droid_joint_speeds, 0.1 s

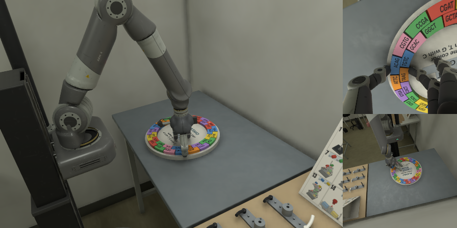R joints 19 26 13 130 -18 28 -70, 459 -41 44, 1 2 -100, 42 91 3, 44, tips 0 -36 176, 30 96 176, 0 32 178, -30 95 176. Torso joints 792. Base. Camera 25 -889 720, 37 80 -47, 88 -46 -9

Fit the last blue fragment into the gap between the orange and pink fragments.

[0.00, 0.00, 0.00, 0.00, 0.00, 0.00, 0.00, 0.69, 0.000, -0.013, 0.001, 0.000, 0.000, 0.000, 0.000, 0.021, 0.001, 0.000, 0.000, 0.000, 0.000, 0.000, 0.000, 0.00]
